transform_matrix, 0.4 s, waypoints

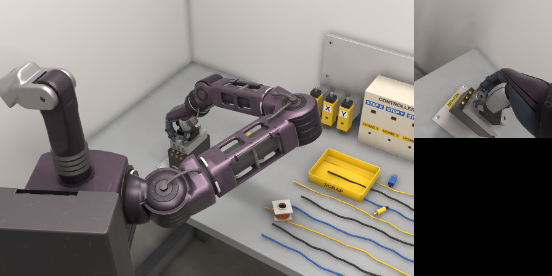R 448 -122 106, 0 0 -100, 44 90 0, 15, tips 14 25 104, 20 53 105, 4 53 105, -8 33 51, -18 33 46. Base. Camera -685 -349 1042, 77 11 -63, 10 -99 -4
matrix: -0.900 0.435 -0.003 0.448 0.435 0.900 -0.002 -0.122 0.001 -0.003 -1.000 0.106; gripper: 0.015; thumb: 0.014 0.025 0.104; index: 0.020 0.053 0.105; middle: 0.004 0.053 0.105; ring: -0.008 0.033 0.051; little: -0.018 0.033 0.046
base: 0.000 0.000 0.000

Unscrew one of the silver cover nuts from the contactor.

matrix: -0.982 0.188 -0.004 0.448 0.188 0.982 0.000 -0.122 0.004 0.000 -1.000 0.105; gripper: 0.000; thumb: 0.016 0.051 0.092; index: 0.017 0.037 0.099; middle: 0.004 0.039 0.099; ring: -0.008 0.033 0.049; little: -0.018 0.033 0.044
